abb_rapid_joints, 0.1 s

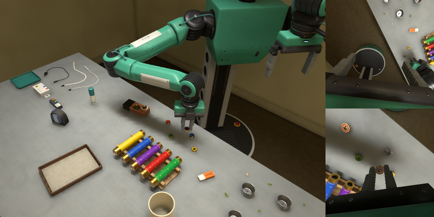R joints 57 67 -58 120 -101 98 -124, 483 -350 78, 0 -1 -100, 12 99 -1, 20. L joints 122 0 -97 63 -58 98 -117, 596 -90 392, 0 0 -100, 0 -100 0, 110. Torso joints 569. Camera 1181 -557 793, -75 11 -65, 14 99 1
T_ROB_R: MoveAbsJ [57.3,66.7,-58.0,119.8,-100.7,97.6,-124.0], vmax, fine, tool0;
T_ROB_R: g_MoveTo 20.3;
T_ROB_L: MoveAbsJ [121.9,0.0,-97.3,62.8,-58.4,98.3,-116.8], vmax, fine, tool0;
T_ROB_L: g_MoveTo 110.0;
Set_torso [569.2];

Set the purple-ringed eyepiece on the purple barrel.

T_ROB_R: MoveAbsJ [59.6,58.3,-59.2,116.1,-102.9,100.5,-120.6], vmax, fine, tool0;
T_ROB_R: g_MoveTo 0.0;
